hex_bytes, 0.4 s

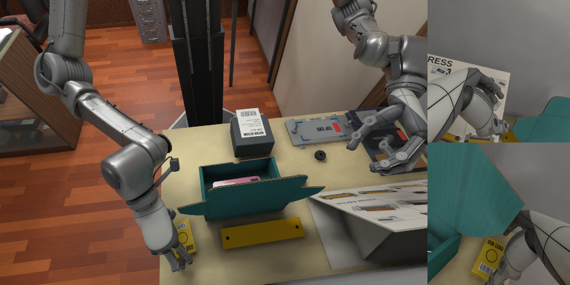R -98 576 97, 17 98 3, 30 -2 -95, 103, tips 9 -8 134, 26 111 135, 7 110 135, -11 44 71. L 299 385 216, -70 60 -39, -38 15 91, 42, tips 14 -21 134, 26 -79 135, 7 -79 135, -11 -44 71. Base. Camera 1423, -2 84 54, 100 2 0

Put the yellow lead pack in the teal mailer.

7DF7FA938809800800043800800800800800800800800800800800800800800800800800800A037FA80180080080080080080D7F9800800800800800800
